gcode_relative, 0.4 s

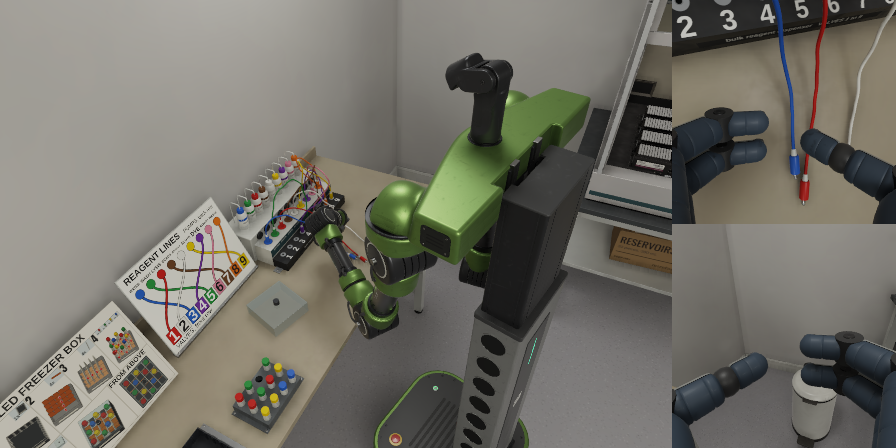R 329 -638 930, 53 -84 -6, -84 -54 8, 22, tips 0 -20 130, 12 19 131, -12 19 131. L 579 -69 908, 40 -22 -89, -15 -97 17, 22, tips 0 20 130, 12 -19 130, -12 -19 130. Base. Camera -358 844 2121, 53 -53 -67, -75 -66 -7

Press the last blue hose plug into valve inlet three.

T1 G91 G1 X-0.1 Y-0.4 Z-0.2 A0.0 B0.0 C0.0 S22.4
T2 G91 G1 X-34.2 Y-18.2 Z-25.0 A9.7 B16.3 C6.5 S21.7
